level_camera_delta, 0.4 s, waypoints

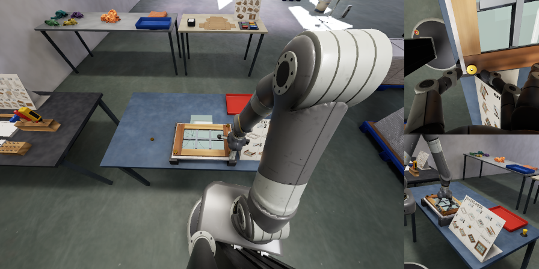R 180 746 361, -1 100 -1, 23 1 97, 40, tips 0 -33 176, 30 125 157, 0 30 178, -30 124 157. Base. Head 11 57. Camera 1680, 0 84 54, 100 0 0

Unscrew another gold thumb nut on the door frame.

R500512500501500499501t500499500i500500500m500501500r500499501 B500500500 E496502
